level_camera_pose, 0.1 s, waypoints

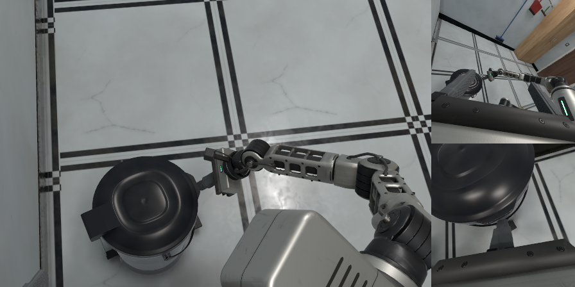R 57 1416 541, -60 80 -8, -13 0 99, 0. L -158 879 167, 44 31 84, 86 -41 -30, 110. Camera 1718, 6 90 42, 100 -7 0
R514854385440580492487500599000 L461720292544531584586459470110

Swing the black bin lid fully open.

R514853385440580492487500599000
